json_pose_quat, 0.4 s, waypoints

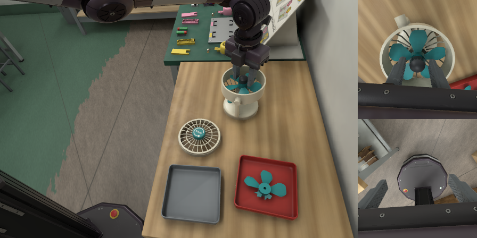R 375 21 935, 0 0 -100, 0 -100 0, 110. L 295 718 937, 0 0 -100, 99 -14 1, 41. Base. Camera 518 230 1436, -46 41 -79, 78 61 -14
{"right": {"position": [0.375, 0.021, 0.935], "rotation": [0.001, 1.000, 0.000, -0.001], "gripper": 0.110}, "left": {"position": [0.295, 0.718, 0.937], "rotation": [0.003, 0.754, 0.656, 0.000], "gripper": 0.041}, "base": [0.000, 0.000, 0.000]}

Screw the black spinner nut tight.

{"left": {"position": [0.294, 0.718, 0.939], "rotation": [0.003, 0.502, 0.865, 0.000]}}
